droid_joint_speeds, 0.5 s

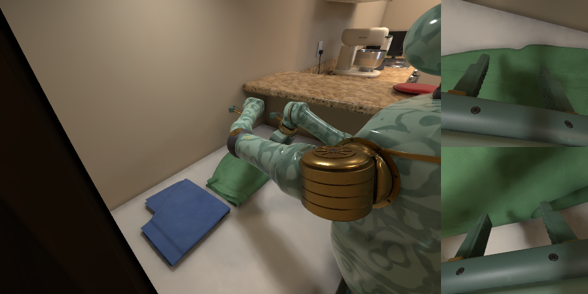R joints 60 -4 -47 93 76 -135 83, 542 48 115, 32 17 -93, 41 -91 -3, 66. L joints 86 9 -69 54 69 -99 97, 732 143 111, 45 22 -87, 42 -91 -1, 66. Torso joints 225. Base. Camera -73 493 591, 81 -27 -52, -35 -94 -6

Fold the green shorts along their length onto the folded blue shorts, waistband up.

[-0.05, 0.01, -0.04, -0.06, -0.15, 0.18, -0.13, 0.43, -0.04, -0.02, -0.02, -0.07, -0.07, 0.11, -0.05, 0.43, 0.000, 0.000, 0.000, 0.002]
